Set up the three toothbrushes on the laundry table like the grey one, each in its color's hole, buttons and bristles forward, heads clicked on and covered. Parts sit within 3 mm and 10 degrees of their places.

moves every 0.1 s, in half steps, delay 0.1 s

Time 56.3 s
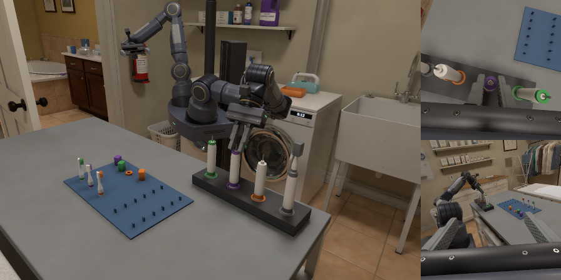C523 R411542611541507409409508460110e448493683 L521586431471584454415500552020e569577518

L500502502500500500515
hold
hold
hold
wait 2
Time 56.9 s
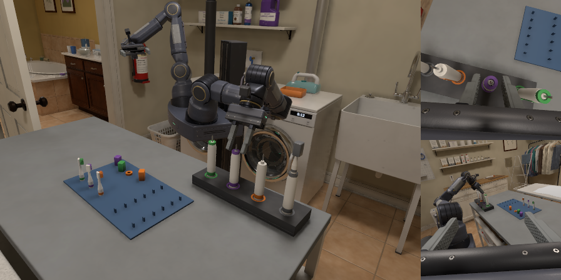C523 R411542611541507409409508460110e448493683 L521587431471584454415500552035e570577518

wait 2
L505476514500500500503e502490502
L509454527502498500500e505480506
L497434547504486498500e504464504
L470430557508472497500e500448500
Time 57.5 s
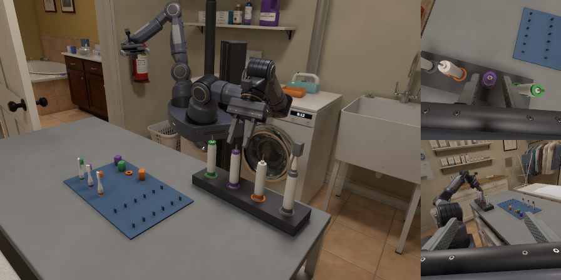C523 R411542611541507409409508460110e448493683 L522581435472584454414499551038e570575519

L430452558508462497500e486444481
L397478551508458497500e472446463
L377506539508456497500e456450444
L375520531506456499500
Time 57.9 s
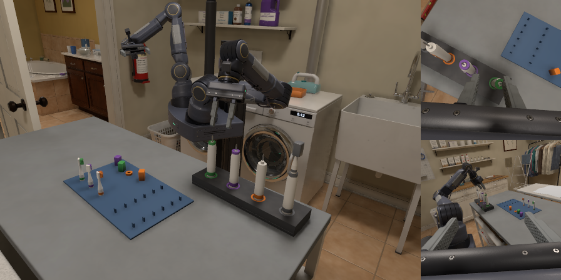C523 R411542611541507409409508460110e448493683 L506573445486587453404500527038e568565515

L376530525504456500500
L378534523502456500500e415434434
L377536521500456498500e399424438
L377538519500456498500e384414446
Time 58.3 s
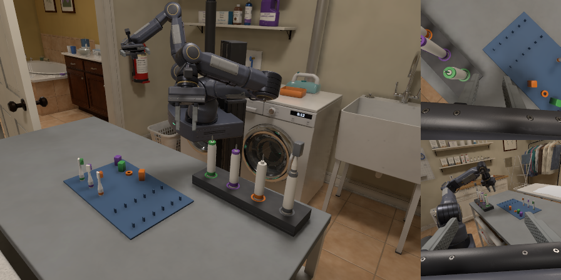C523 R411542611541507409409508460110e448493683 L481580450502588453400501496038e553553501

L381542518498458498500e370434447
L381548520496456500500e359448454
L385560520496456500500e353474457
L391566519494456499500e349494463
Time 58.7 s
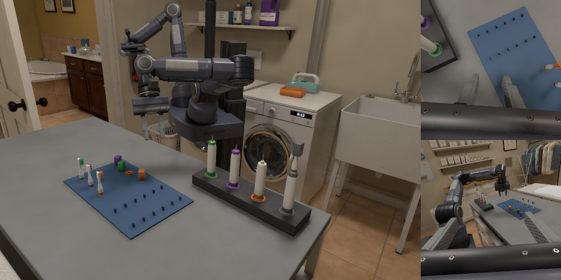C523 R411542611541507409409508460110e448493683 L456590453519587455406502465038e527539490

L405580516492458497500e358526467
L417594515490460497500e369540475
L445598512492470499500
L471592509494480501500
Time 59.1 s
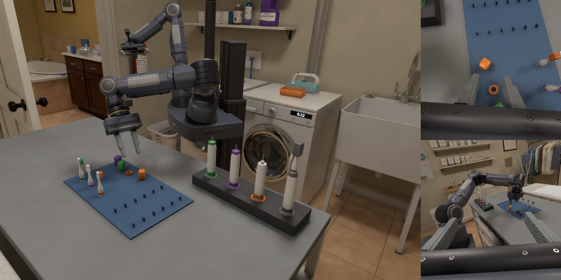C523 R410542611541507409409508460110e448493683 L438607456534584457420501440038e497542484

L490576505496490500500
L498550502
L502526502
hold
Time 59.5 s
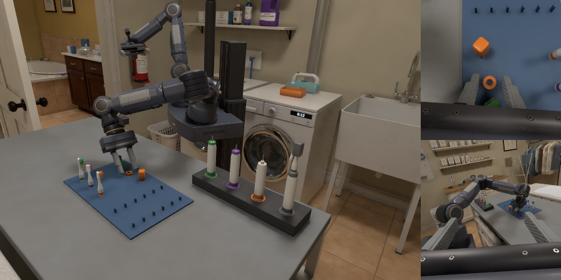C523 R411542611541507409409508460110e448493683 L435621456537583458424500435038e489551481

hold
L500498502
hold
hold
L502498502
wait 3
L502498502500500500462
hold
hold
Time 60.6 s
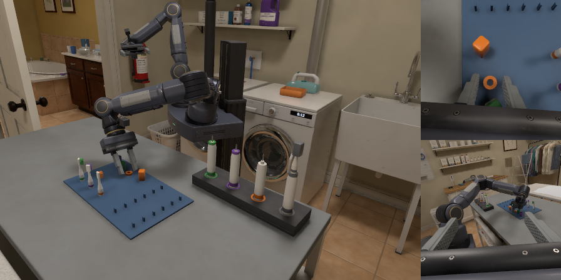C523 R411542611541507409409508460110e448493683 L435621456536583457424500435038e489551481

hold
hold
hold
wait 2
L504474500
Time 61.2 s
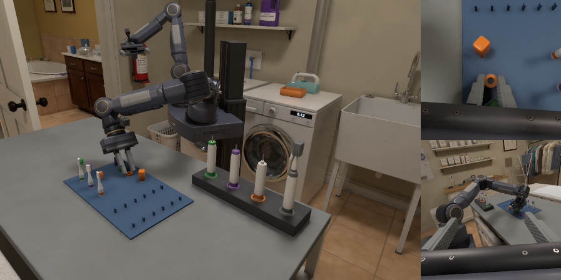C523 R411542611541507409409508460110e448493683 L435621457536583458424500435020e489551481

L510448497
L535426490506510501500e551452511
L564422481512522501500e588444517
L593422470514532501500e618434530
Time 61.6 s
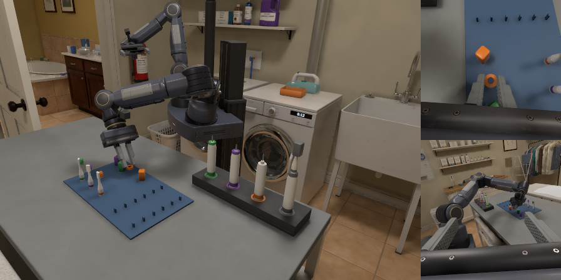C523 R410542611541507409409508460110e448493683 L438613456535584458423501437020e493546483

L605428465514536501500e627434543
L613434464514540501500e630442555
L615438464514540503500e625452563
L617444462512540503500e618468568
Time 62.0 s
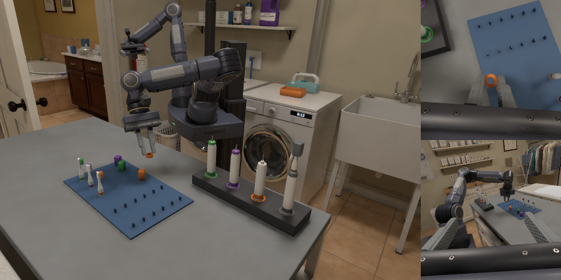C523 R411542611541507409409508460110e448493683 L458599449524588459410505458020e518533491

L615446462510540501500e606482567
L619448462510542501500e601500564
L619450464508542501500e590514557
L623452461508542501500e582526552
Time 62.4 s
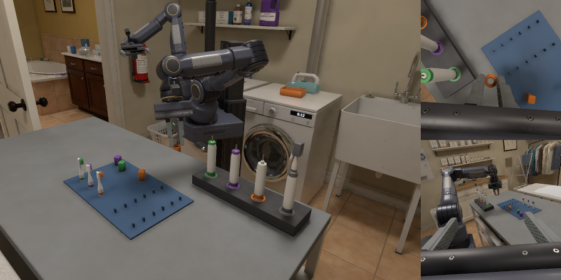C523 R411542611541507409409508460110e448493683 L481587441511592462401506486020e541528504

L623452461506542501500e569532543
L621456461504542504500
L621460461504542504500
L623466461502542502500
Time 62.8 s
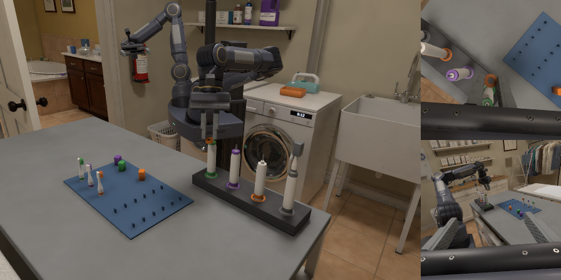C523 R411542611541507409409508460110e448493683 L505578433498594465401504515020e555534513

L619472462500542502500
L615486462500540504500
L599500468500536504500
L574516476498524500500
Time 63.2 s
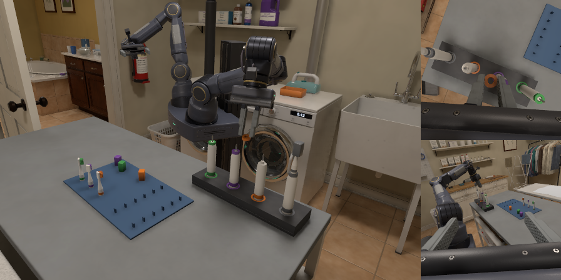C523 R411542611541507409409508460110e448493683 L530572425485594469410500543020e560542514

L549524485498512498500
L521518494
hold
L500498502500500500500
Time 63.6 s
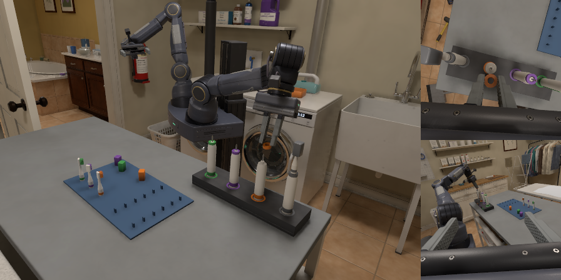C523 R411542611541507409409508460110e448493683 L541576421481594470415500553020e561546512

hold
hold
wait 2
L498498504
hold
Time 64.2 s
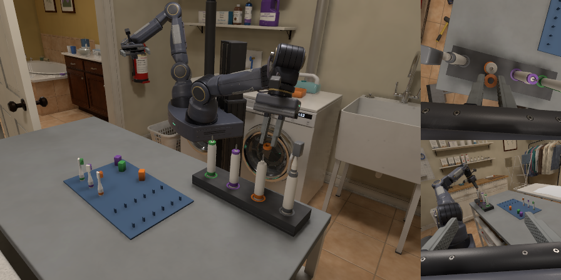C523 R411542611541507409409508460110e448493683 L541576421481594470415500553020e561546512

hold
L498498502
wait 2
L493500491
L486502481
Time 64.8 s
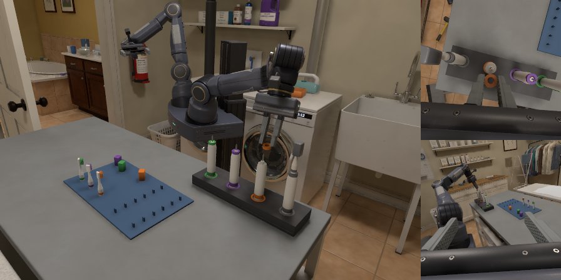C523 R411542611541507409409508460110e448493683 L541577421481594470415500553020e561546513

L484506480
L486508485
L493512495
L498516500
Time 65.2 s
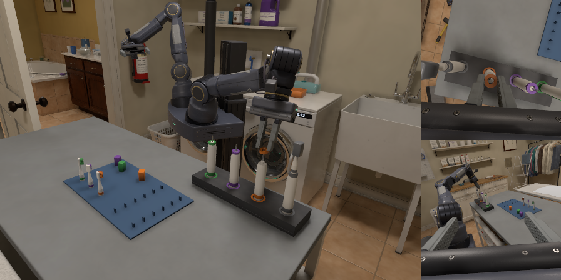C523 R411542611541507409409508460110e448493683 L538578417481594470415500553020e558547509

L500524502
L500530502
L500534502
L500532504
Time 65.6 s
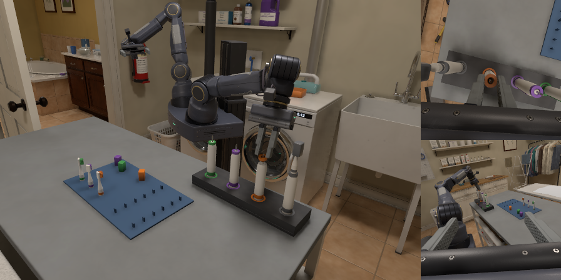C523 R411542611541507409409508460110e448493683 L538584417481594470415500553020e559550509

L500518502
hold
L500506502
hold
L500506502500500500515
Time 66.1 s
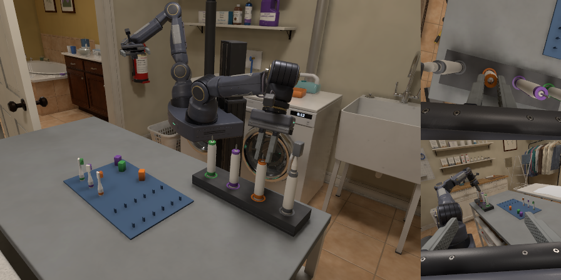C523 R411542611541507409409508460110e448493683 L538586417481593469415500553020e561552510

hold
hold
hold
hold
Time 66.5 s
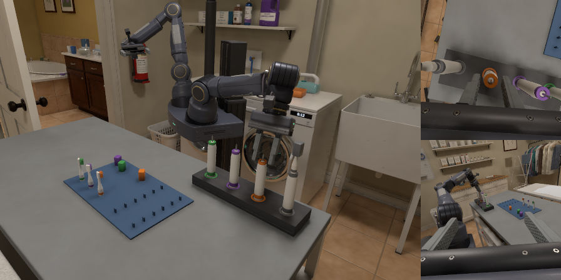C523 R411542611541507409409508460110e448493683 L538588417481593469415500553035e561552510

L498496502
hold
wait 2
L505474510500500500496
L504450518500502500500
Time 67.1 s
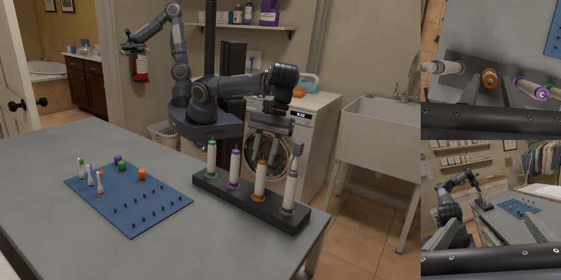C523 R411542611541507409409508460110e448493683 L538587417481593470415500553035e561552510

L486428524500506500500
L458426524498510502500
L418448525498512504500e492484501
L382470526498512504500
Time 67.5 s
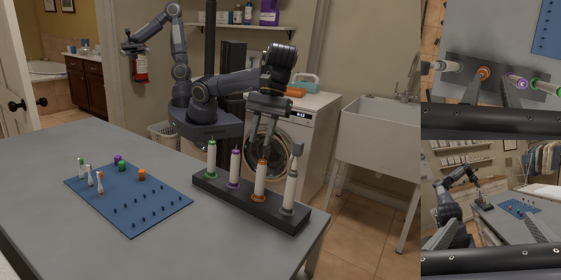C523 R411542611541507409409508460110e448493683 L533574421479593470417500556031e560546511

L364488526498514504500
L362492526498514504500
L364494528496514504500
L364496528496512504500
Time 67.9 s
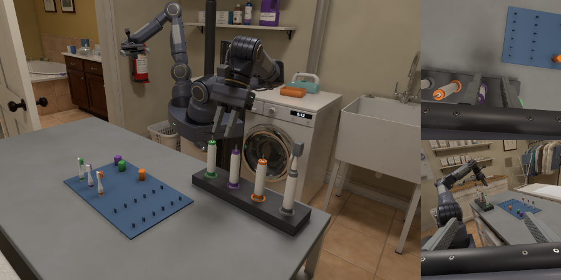C523 R411542611541507409409508460110e448493683 L506572426474592471423498564031e557544509

L364496528496512504500
L362498526496514504500
L364498526497514506500
L362498526497514506500
